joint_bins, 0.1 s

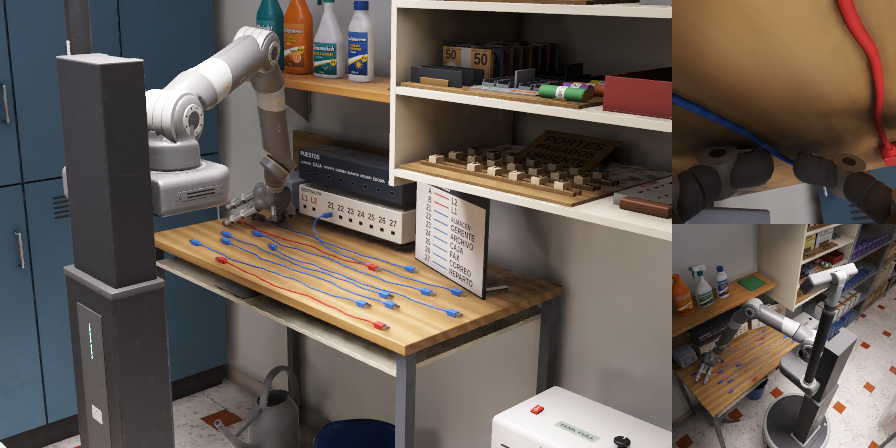R joints -22 67 9 88 -66 -21 -41, 640 442 809, 27 59 -76, -83 54 12, 13, tips 0 -19 158, 30 125 157, 0 16 160, -30 122 159. Torso joints 851. Camera -925 -1677 1544, 63 73 -27, 75 -66 0

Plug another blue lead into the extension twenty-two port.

128 128 128 128 128 128 128 9 128 129 128 128 128 128 128 127 128 128 128 128 128
